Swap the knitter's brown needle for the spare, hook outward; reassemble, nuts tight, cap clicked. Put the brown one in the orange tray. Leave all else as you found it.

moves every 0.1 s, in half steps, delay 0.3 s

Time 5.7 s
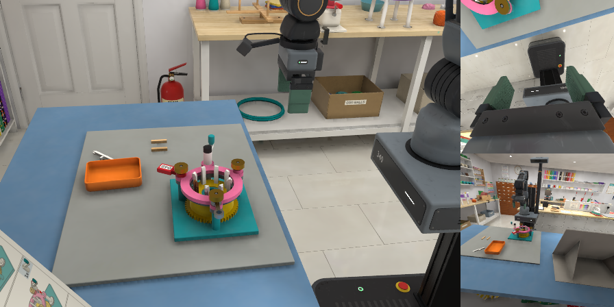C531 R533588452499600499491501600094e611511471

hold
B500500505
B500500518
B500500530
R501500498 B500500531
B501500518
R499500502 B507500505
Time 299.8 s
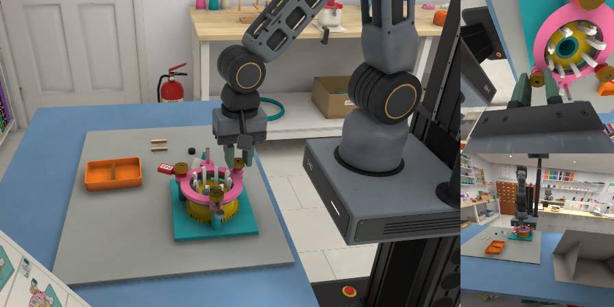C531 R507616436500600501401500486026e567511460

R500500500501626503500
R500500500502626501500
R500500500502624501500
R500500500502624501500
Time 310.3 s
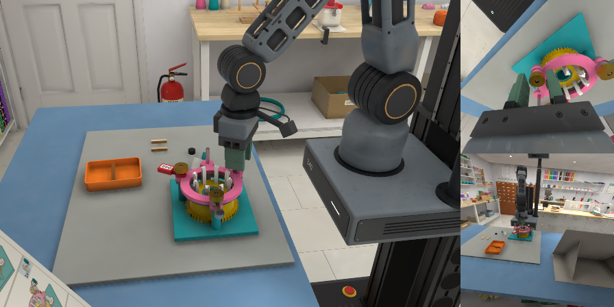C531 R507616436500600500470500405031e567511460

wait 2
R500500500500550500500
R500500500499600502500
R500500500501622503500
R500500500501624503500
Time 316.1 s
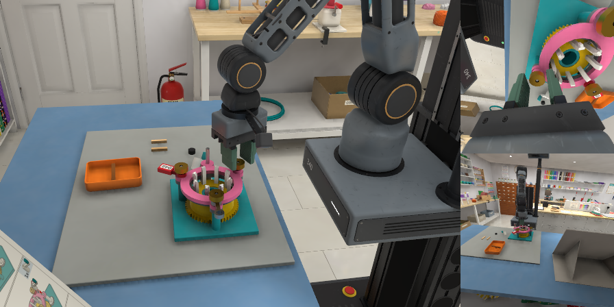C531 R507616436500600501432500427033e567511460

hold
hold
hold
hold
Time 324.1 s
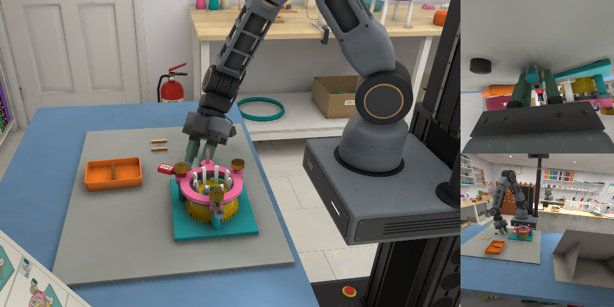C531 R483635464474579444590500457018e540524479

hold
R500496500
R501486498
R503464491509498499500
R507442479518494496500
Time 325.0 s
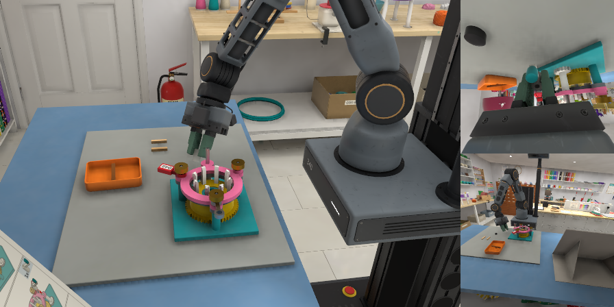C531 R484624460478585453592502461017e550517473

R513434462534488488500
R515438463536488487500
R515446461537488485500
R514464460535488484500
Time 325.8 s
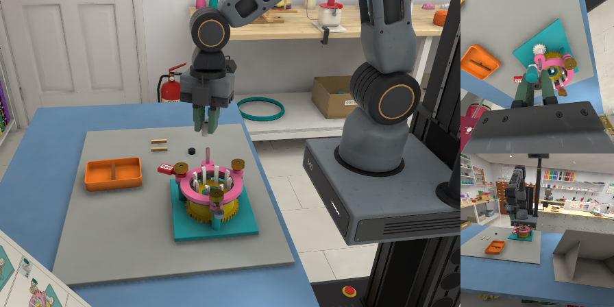C531 R490602445497600496597502477017e565512463

hold
hold
hold
R500500500
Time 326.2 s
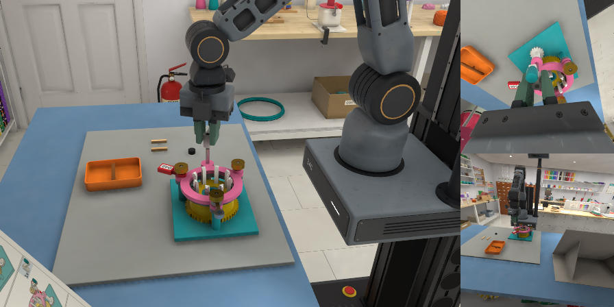C531 R491607443500600500598500479017e561513461

R500504500500498500500
R500508500500496500500
R500512500
R500512500
R500512500
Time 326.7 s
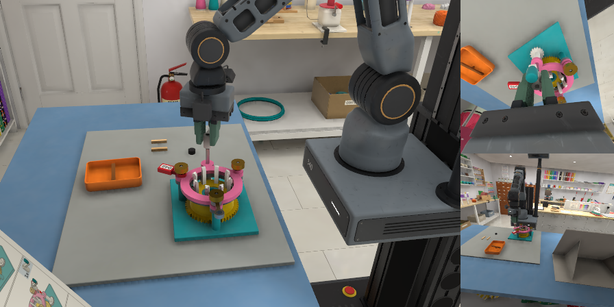C531 R491608444500600500598500480017e560513461

R500512500
R500510500
R500510500
R500510500
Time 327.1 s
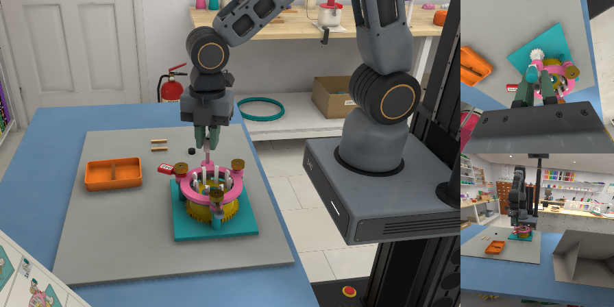C531 R491610444500600500598500481017e559513461

R500512500
R500512500
R500512500
R500510500
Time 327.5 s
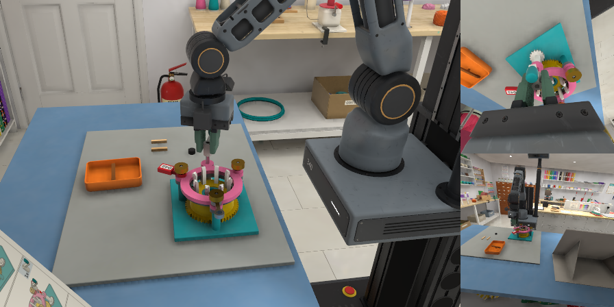C531 R491613444500600500598500481017e558514460

R500510500
R500510500
R500512500
R500512500
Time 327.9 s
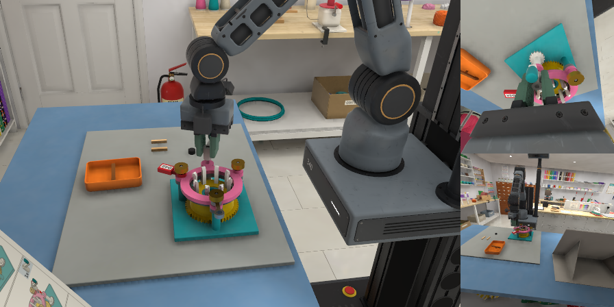C531 R491615444500600500598500481017e557514460

R500510500
hold
R500502500
hold
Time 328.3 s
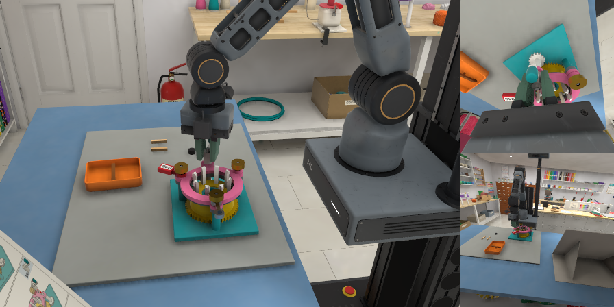C531 R491617444500600500598500481017e555515460

hold
R500502500500500500513
hold
hold
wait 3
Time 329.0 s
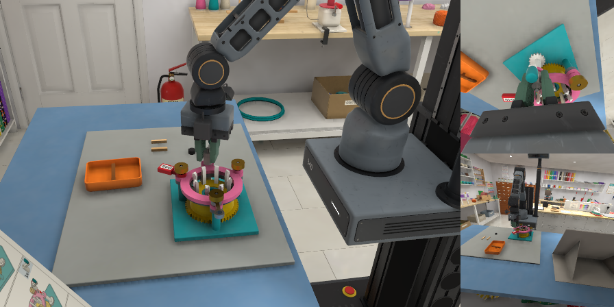C531 R491618444500600500598500481026e555515460

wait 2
R500482500
R499460502
R497432509500504500500
R492420523500508500500
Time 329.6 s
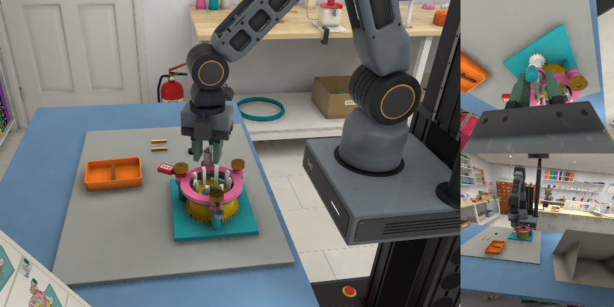C531 R491617444500600500598500481030e556515460

R482442553500518500500
R474480582500528500500
R470518595500534500500
R472542594501534498500
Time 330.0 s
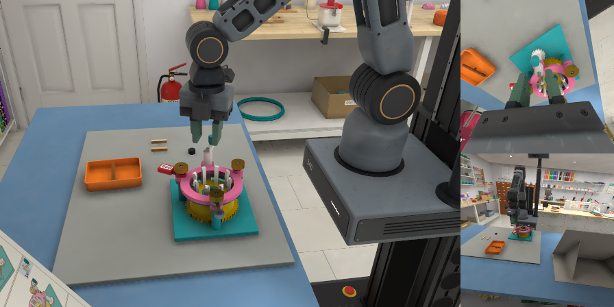C531 R490603447499600500597501477030e562512463

R473558590502532501500
R475566586502532501500
R477576579500528500500
R480584565500524500500
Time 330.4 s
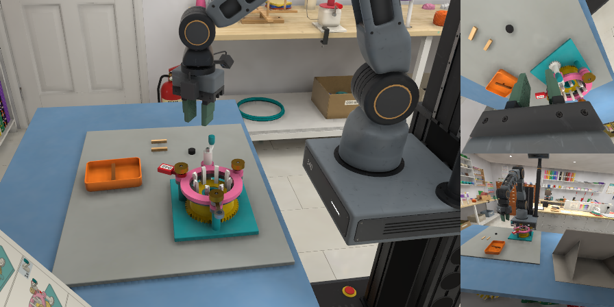C531 R485606464500600500590500457030e557514466

R487580544502516501500
R494570523502508501500
R497546508
R499524502
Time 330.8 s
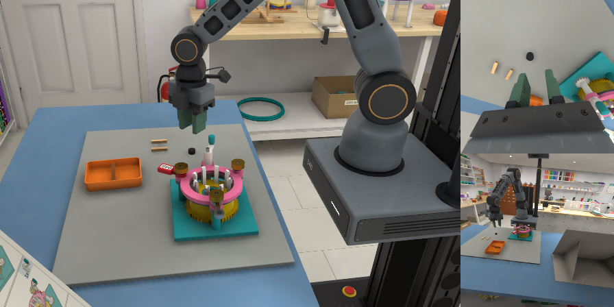C531 R479623481500600500579500439030e543521473

hold
hold
hold
R500512500
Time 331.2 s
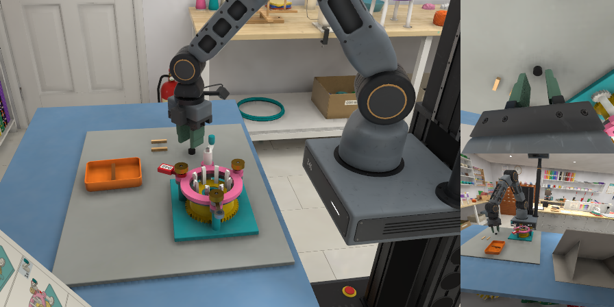C531 R479632483500600500578500437030e539523474

R500524500
R500530500
R501526498
R501516498
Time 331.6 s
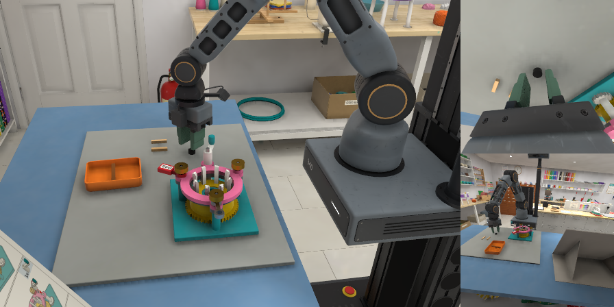C531 R478634483500600500578500437030e538524474

hold
hold
R500500500500502500470
hold
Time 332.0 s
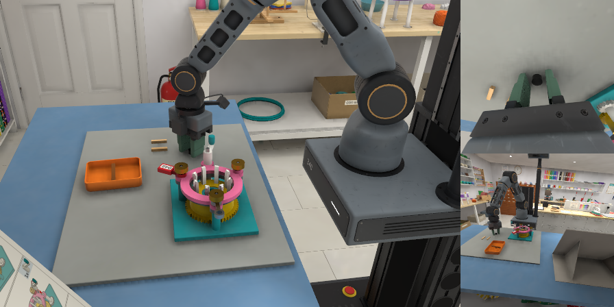C531 R479638483500600500578500437030e536526474

hold
hold
hold
hold
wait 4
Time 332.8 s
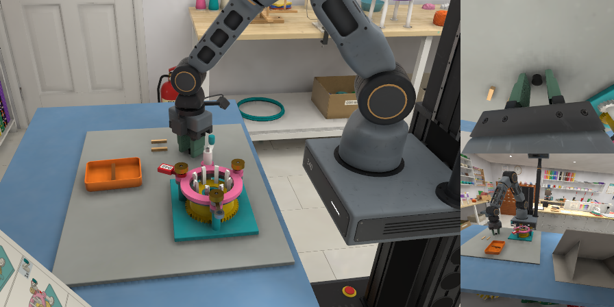C531 R479638483500600500577500436029e536526474

hold
hold
R500494500
R500484500
R501454496500498500500
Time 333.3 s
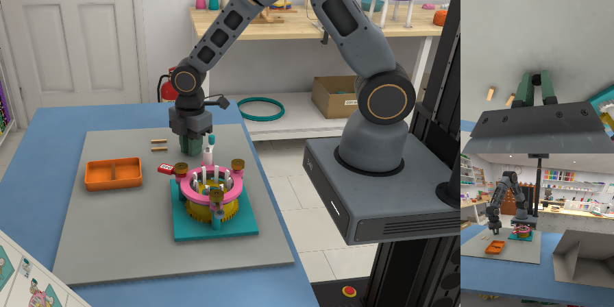C531 R479638483500600500577500436017e536526474

R505424487500494500500
R508406469500488500500
R514404452500482500500
R518414434498476499500
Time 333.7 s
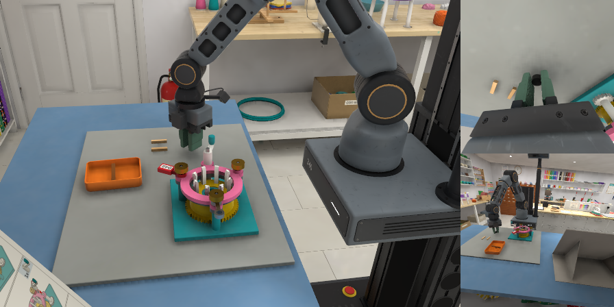C531 R479631482500600500578501437017e538524474

R523426421499472497500
R527440410501468498500
R529450404500466500500
R532466399498464499500
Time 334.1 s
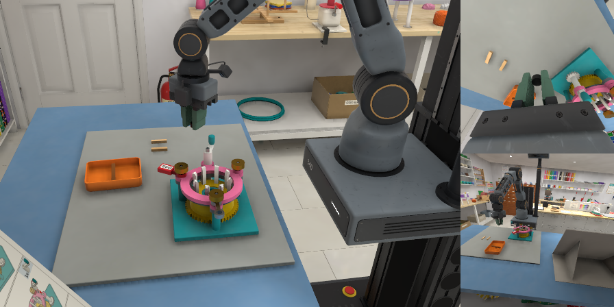C531 R483611469499600500587501451017e554515467

R531486403499464497500
R522518429499474497500
R512542460498486499500
R503540484
